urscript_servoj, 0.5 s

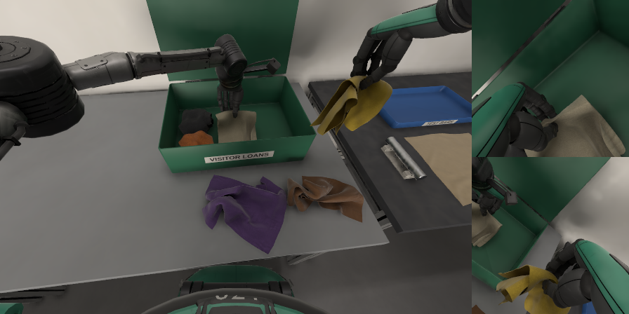R joints 85 75 -54 123 79 -81 36, 471 -252 274, 0 0 -100, 98 19 0, 0, tips 14 42 122, 21 57 125, 4 58 125, -13 53 122, -28 55 109. L joints 98 14 -100 71 70 -69 65, 608 2 78, -20 1 -98, -98 -4 20, 0, tips 14 -42 122, 21 -57 124, 4 -57 125, -13 -54 122, -28 -55 109. Torso joints 232. Base. Head 0 46. Camera 139 0 473, 59 0 -81, 0 -100 0
servoj([1.4814, 1.3092, -0.9375, 2.1480, 1.3712, -1.4209, 0.6221]) # right
rq_move(254) # right
set_thumb([0.014, 0.042, 0.122]) # right
set_index([0.021, 0.057, 0.125]) # right
set_middle([0.004, 0.058, 0.125]) # right
set_ring([-0.013, 0.053, 0.122]) # right
set_little([-0.028, 0.055, 0.109]) # right
servoj([1.7092, 0.2470, -1.7480, 1.2332, 1.2196, -1.2031, 1.1300]) # left
rq_move(255) # left
set_thumb([0.014, -0.042, 0.122]) # left
set_index([0.021, -0.057, 0.124]) # left
set_middle([0.004, -0.057, 0.125]) # left
set_ring([-0.013, -0.054, 0.122]) # left
set_little([-0.028, -0.055, 0.109]) # left
set_torso([0.232])
set_base([0.000, 0.000, 0.0000])
set_head([0.0007, 0.7981])

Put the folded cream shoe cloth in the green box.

servoj([1.4813, 1.3096, -0.9373, 2.1478, 1.3721, -1.4205, 0.6219]) # right
rq_move(255) # right
set_thumb([0.017, 0.050, 0.120]) # right
set_index([0.020, 0.051, 0.123]) # right
set_middle([0.004, 0.056, 0.123]) # right
set_ring([-0.013, 0.054, 0.122]) # right
set_little([-0.028, 0.056, 0.109]) # right
servoj([1.5962, 0.0509, -1.7031, 0.7609, 1.3092, -1.1499, 0.8355]) # left
set_thumb([0.017, -0.049, 0.120]) # left
set_index([0.021, -0.052, 0.123]) # left
set_middle([0.004, -0.055, 0.124]) # left
set_little([-0.028, -0.056, 0.109]) # left
set_base([0.000, 0.000, -0.0001])
set_head([0.0007, 0.7961])
